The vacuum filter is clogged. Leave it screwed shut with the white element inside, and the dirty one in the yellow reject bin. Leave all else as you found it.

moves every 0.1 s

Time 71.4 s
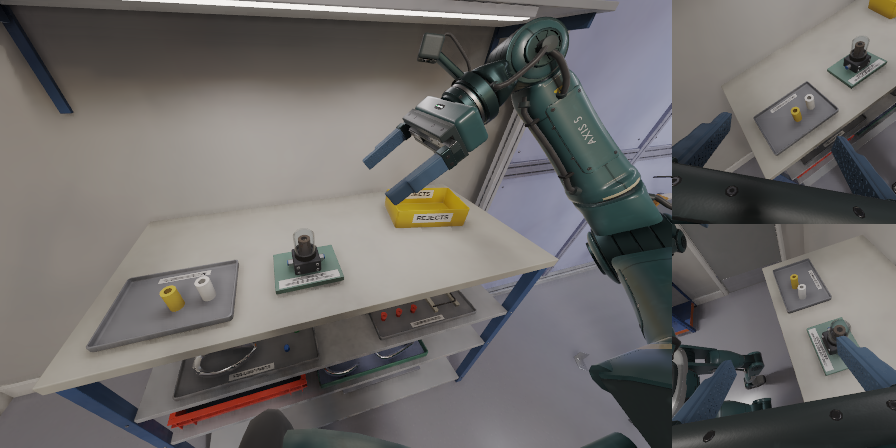C535 R514537328426566489485500599110e602552307 L403536280508558581582543461110e370566205

R500500500500500500465
R497503502500501498500
R493508506500502495500
R487516511500503491500
R481523517500505487500
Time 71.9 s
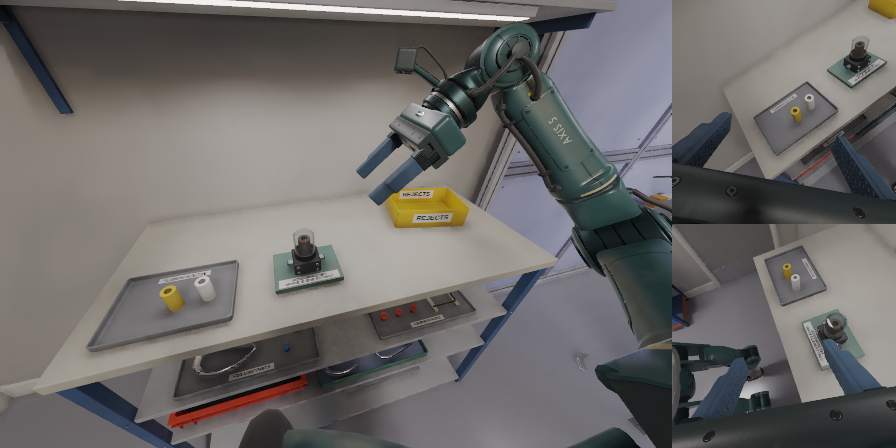C535 R509542331433573491489501599078e598551310 L403536280508558581582543461110e369566205

R478526519499506485500
R477527520499507484500
R477527520500507484500
R478527520500506484500
R478527520500506484500
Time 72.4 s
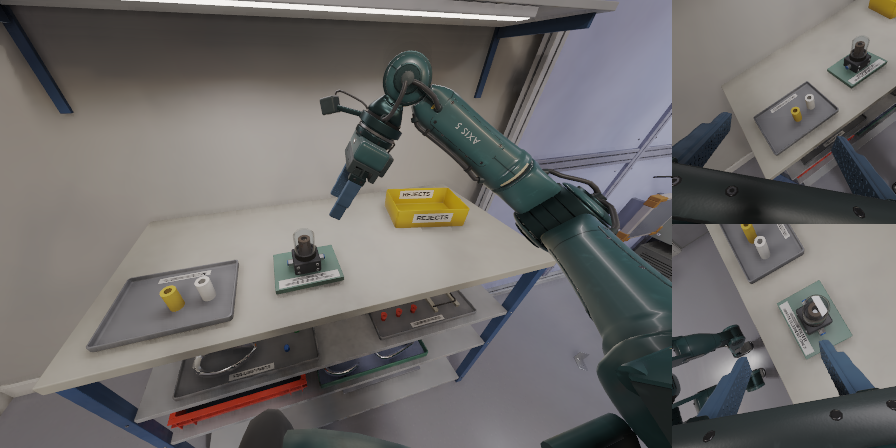C535 R497557342457590497502504600075e581548320 L403536280508558581582543461110e370566205

R478526519500507484500
R478526519500507484500
R478526519500506484500e462485508 Le500500499
R477525519500506484500e460483505
R478524519500507484500
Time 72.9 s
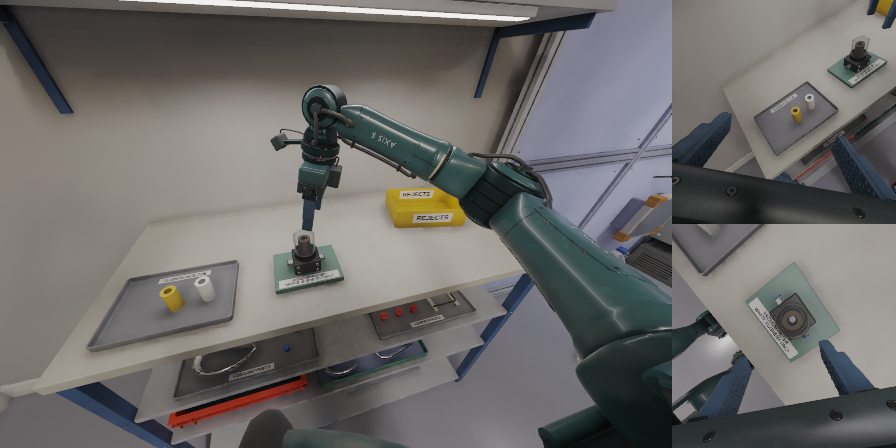C535 R485572353488599499515502599075e559541325 L403536280508558581582543461110e370566205

R482521516500505487500
R487515512501503491500
R492509507501502495500
hold
hold
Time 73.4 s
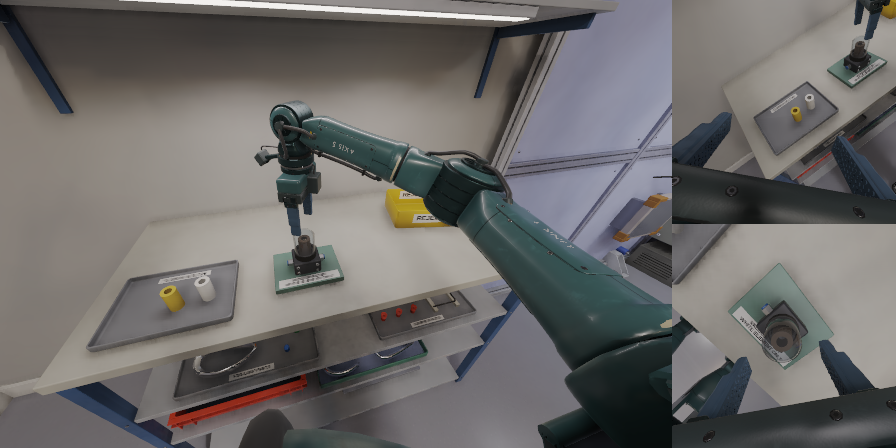C535 R480578357500600500520500598075e545539324 L403536280508558581582543461110e370566205

R500501500500500500491
R500507500
R499514499
R500522499
R500527499
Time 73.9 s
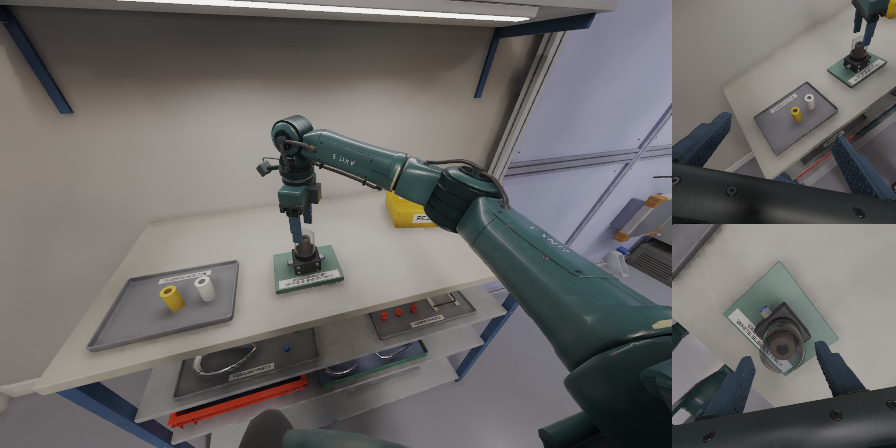C535 R480585357500600500520500598066e545542324 L403536280508558581582543461110e370566205

R500528499
R499525500
R499519500
R500512500
R500506500
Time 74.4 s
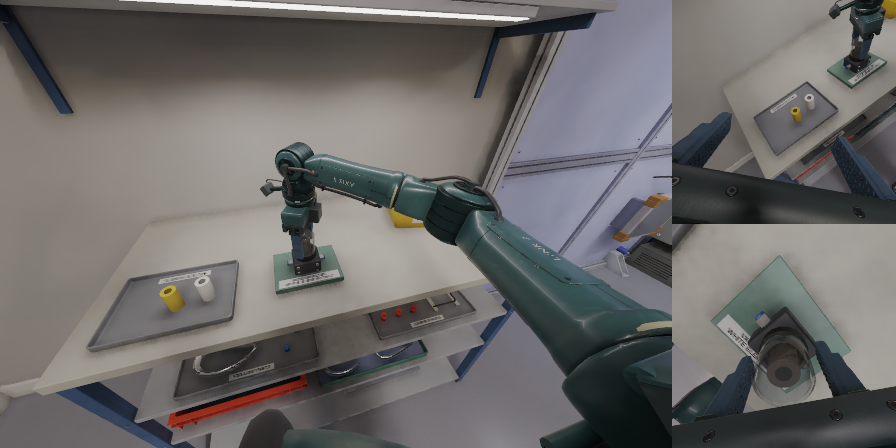C535 R479596357500600500520500598066e546549324 L403536280508558581582543461110e370566205

hold
hold
R500500500500500500476
hold
hold
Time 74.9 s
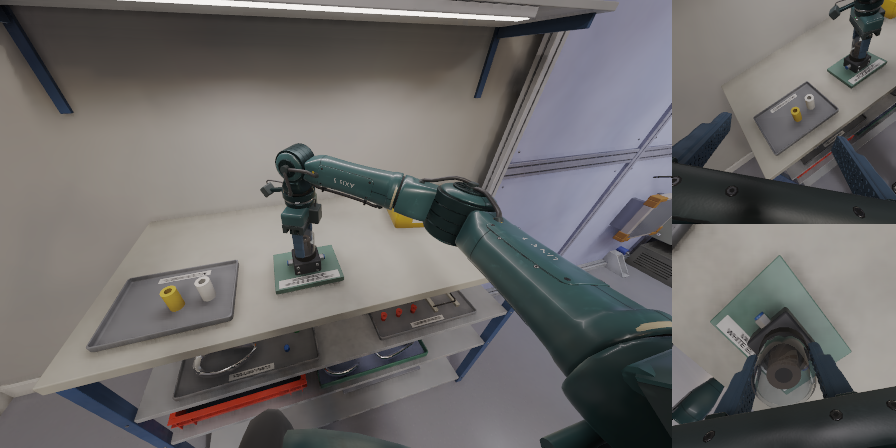C535 R479596356500600500519500598052e546549324 L403536280508558581582543461110e370566205

hold
hold
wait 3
R500500501500493500500
R500499501500484500500
R500499501500473500500
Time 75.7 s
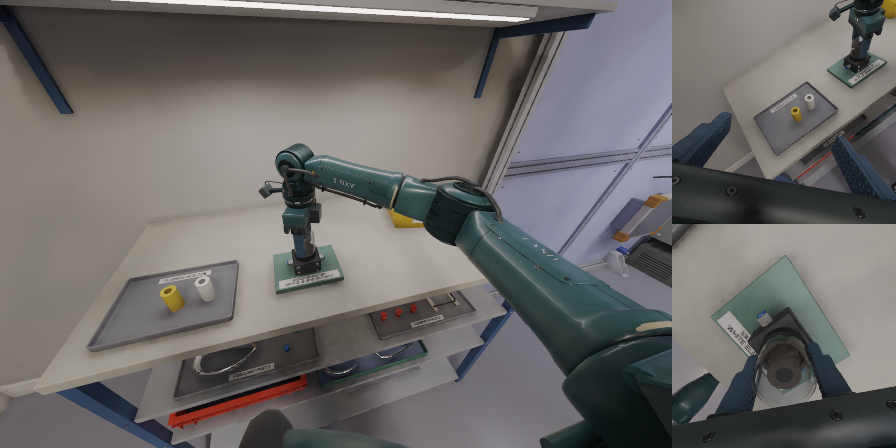C535 R479596356500600500509500600051e546549324 L403536280508558581582543461110e370566205

R500499501500464500500
R500499501500457500500
R500499502500451500500
R500499502501449500500
R500499502501450500500
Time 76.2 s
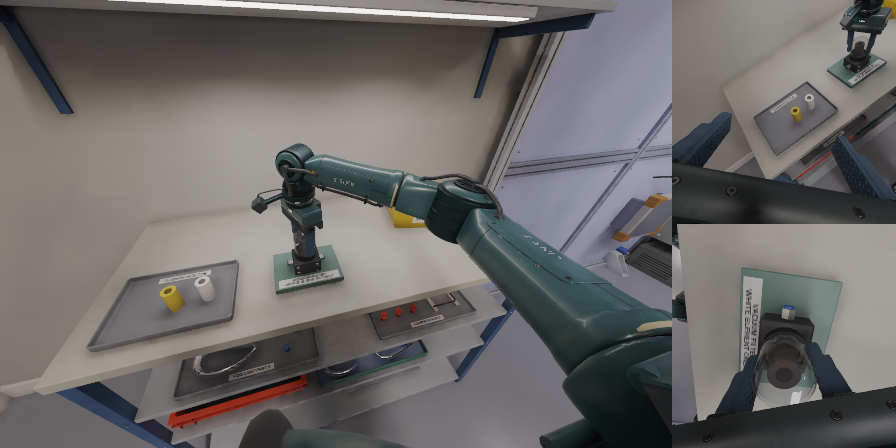C535 R479596356500600500433500575051e547548325 L403536280508558581582543461110e370566205

R500499502501450500500
R499499502501449500500
R499499502501449500500
R499499503501449500500
R499499502501449500500
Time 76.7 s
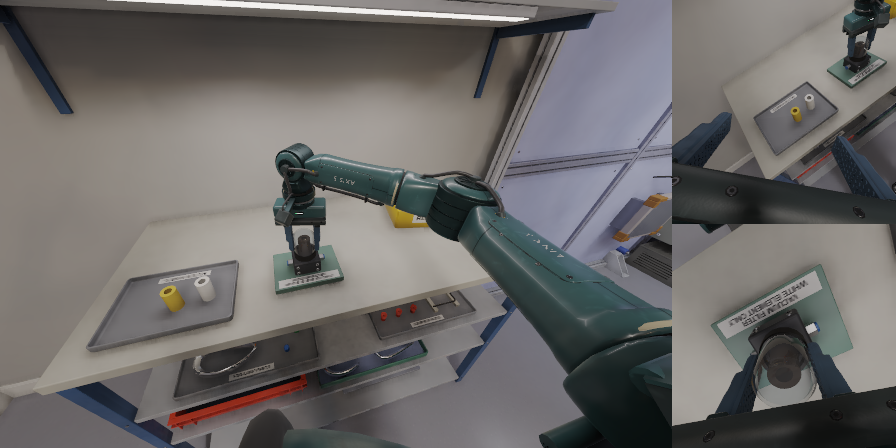C535 R479596356500600499401500488051e547546325 L403536280508558581582543461110e369566205

R498499502501449500500
R498499502501449501500
R498499502501452501500
R498500502501470501500
hold
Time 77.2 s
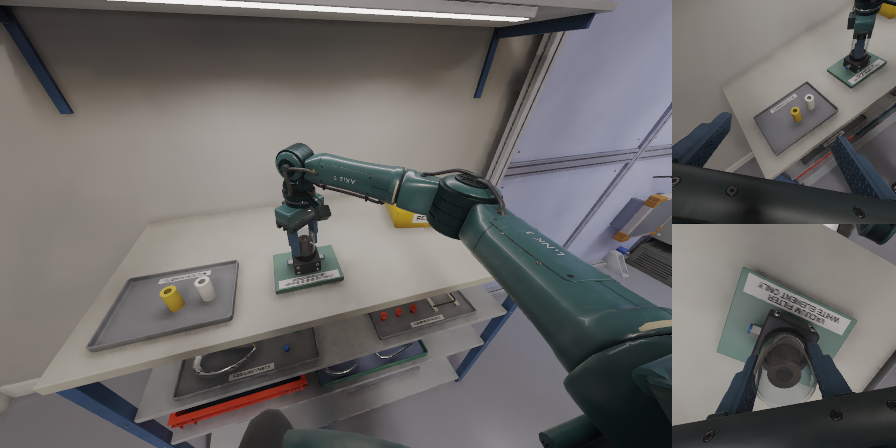C535 R480596356501600499441500419051e547546325 L403536280508558581582543461110e369566205

hold
hold
R500500500500500500500
hold
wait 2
R499500500500500500515
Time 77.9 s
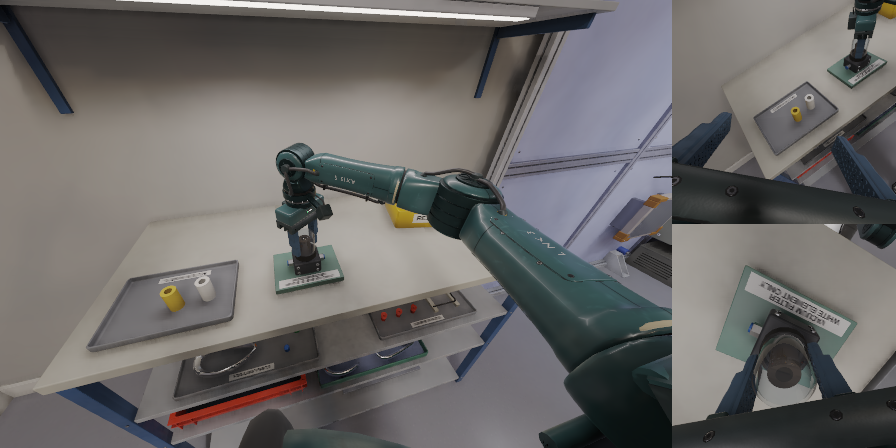C535 R480596356501600499442500418051e547545325 L403536280508558581582543461110e370566205

R500500500500500500510
hold
R500500500
R499500501500508500500
R498500501501529501500
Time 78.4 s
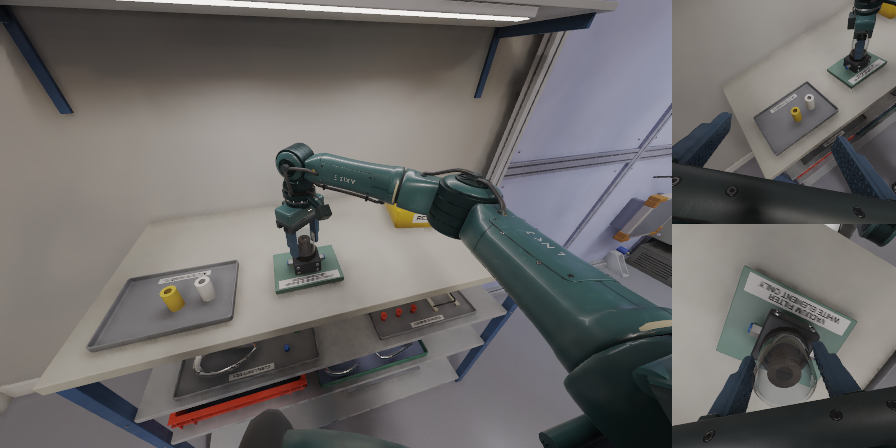C535 R480596356501600499438500421061e547545324 L403536280508558581582543461110e370566205

R498500501501547501500
R499500500500553500500
R500500500499554500500
R500500500500554500500
R501500500500555500500
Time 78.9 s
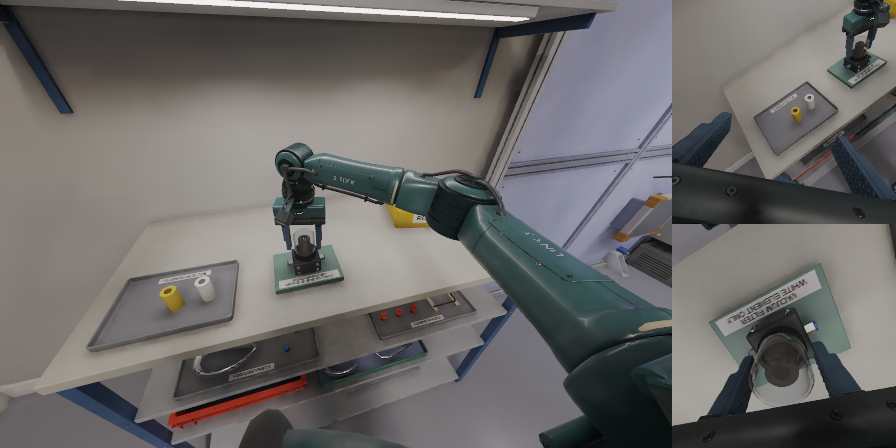C535 R479596357500600500400500507061e547546324 L403536280508558581582543461110e370566205

R500500500500554501500
R500500500500554501500
R500500500499554500500
R500500500499554500500
R500500500500554500500
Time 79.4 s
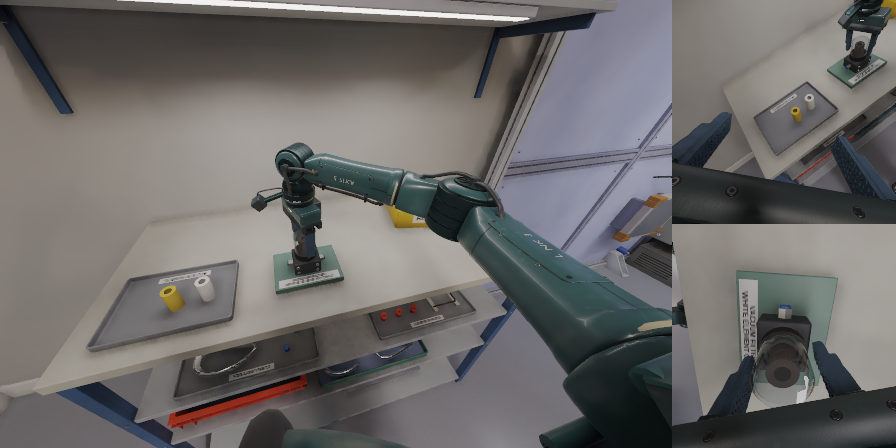C535 R479596357500600500455500589061e547547324 L403536280508558581582543461110e370566205

R500500500500554500500
R500500500500555500500
R500500500500554500500
R500500500500554500500
R500500500500554500500
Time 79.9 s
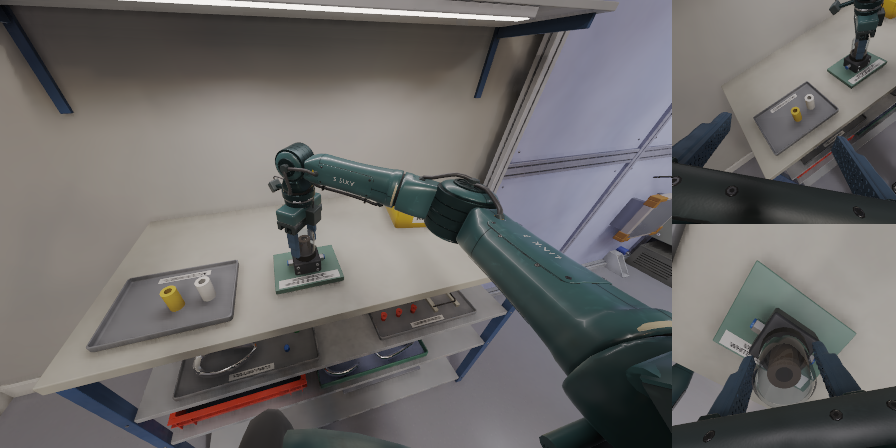C535 R479595357500600500554500584061e546548324 L403536280508558581582543461110e370566205

R500500500500555501500e500506500
R500500500500554501500
R501500500500554500500
R501500500499554500500
R500500499499554500500
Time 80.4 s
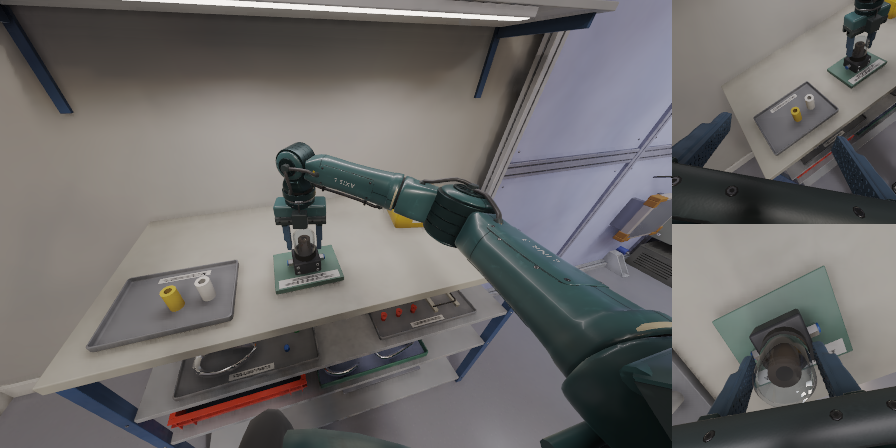C535 R479595357500600500600500496061e547550324 L403536280508558581582543461110e370566205

R500500500500554500500
R500500500500554500500
R500500500500554500500
R500500500500554500500
R500500500499554500500
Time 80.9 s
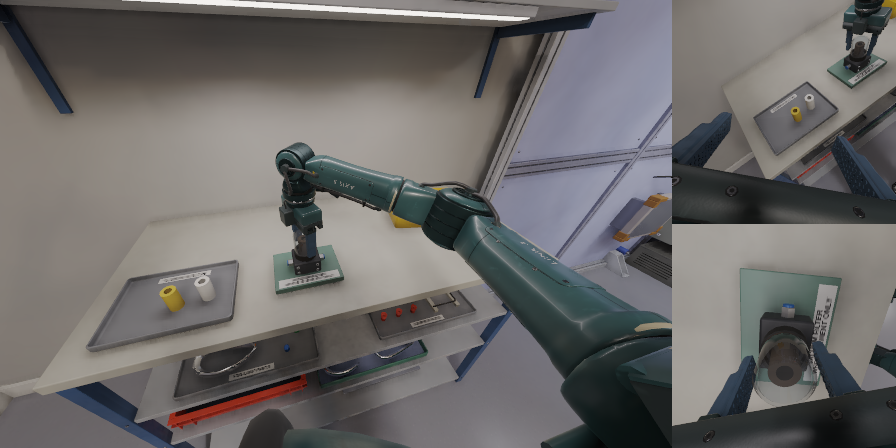C535 R480595356500600500547500412061e546551324 L403536280508558581582543461110e370566205

R500500500499554500500
R500500500500546500500
R500500500500524500500
R500500500500507500500
hold
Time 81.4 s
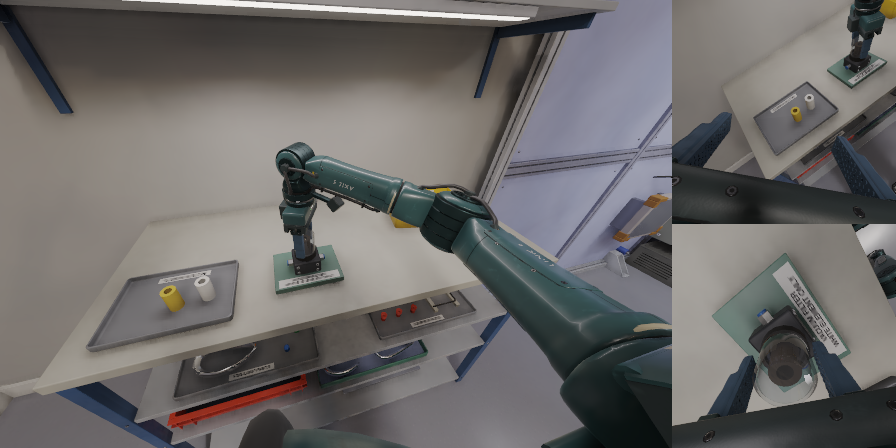C535 R480595357500600500485500401061e546552324 L403536280508558581582543461110e370566205

R500500499500499500481
hold
hold
hold
R500500500500492500500
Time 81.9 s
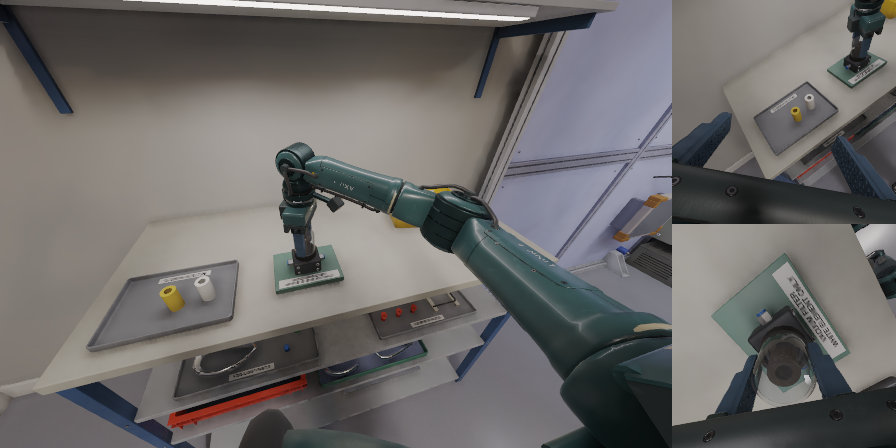C535 R480595356500600500486500401051e546552324 L403536280508558581582543461110e370566205

R500500500500470500500
R500500500500452500500
R500500500500447500500
R500500500500446500500
R500500500500445500500
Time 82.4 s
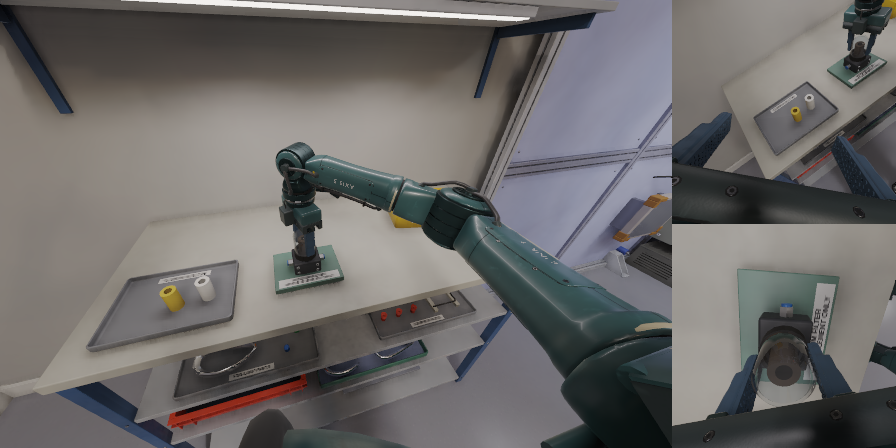C535 R480595356500600500563500422051e546551324 L403536280508558581582543461110e370566205

R500500501501446500500
R500500501501446500500
R500500501501445500500
R500500501501446500500
R500500501501446500500
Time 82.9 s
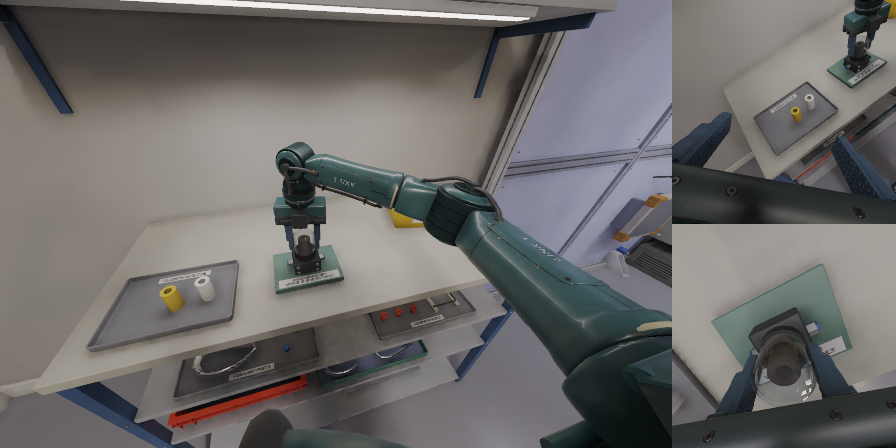C535 R480595356500600499599500515051e546549324 L403536280508558581582543461110e370566205

R500500501501445500500
R500500501501446500500
R500500501501446500500
R500500501501446501500
R499500501501445501500
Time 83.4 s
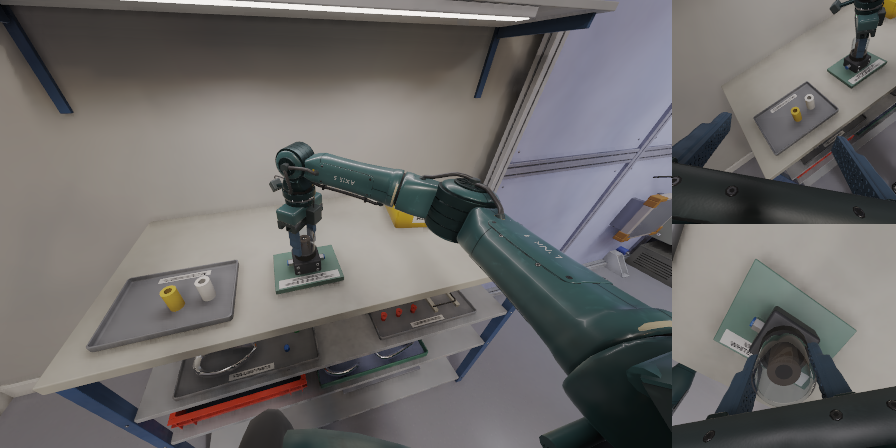C535 R480595356501600499537500593051e547547324 L403536280508558581582543461110e370566205

R499500500501445501500
R499500500501446501500
R499500500501446501500
R499500500501445501500
R499500500501445501500
